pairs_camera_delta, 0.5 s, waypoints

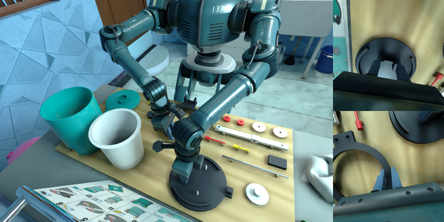R 23 93 685, 30 76 58, -43 65 -63, 16. L 67 203 569, 8 71 70, 43 -66 62, 38. Base. Camera 583, -9 -71 -70

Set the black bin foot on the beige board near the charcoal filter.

R: position x=-57 y=-72 z=+19 rotation rx=+1.1 ry=+6.4 rz=+5.9 grip=-16 | L: position x=-3 y=-27 z=-12 rotation rx=+0.3 ry=+2.3 rz=+2.1 grip=-37 | base forward=+0 left=+0 turn_left=+0.0
